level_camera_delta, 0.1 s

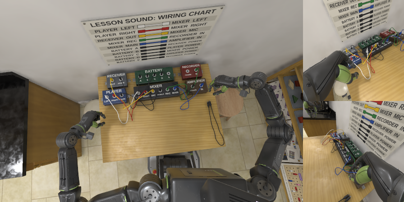R 335 888 245, -28 90 -32, -76 -1 65, 6, tips 15 32 124, 16 62 126, 7 44 75, -9 40 66, -22 39 59. L -259 890 88, 42 91 -2, -2 -2 -100, 6, tips 15 -32 124, 16 -62 126, 7 -43 74, -10 -40 66, -21 -39 59. Base. Camera 1965, 0 98 21, 100 0 0

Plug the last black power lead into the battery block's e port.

R501500499500500500501t500499501i500500500m500500500l500500500 L511501500500503503501t500501501i500500499m500500499r500500500l500501501 B500500500
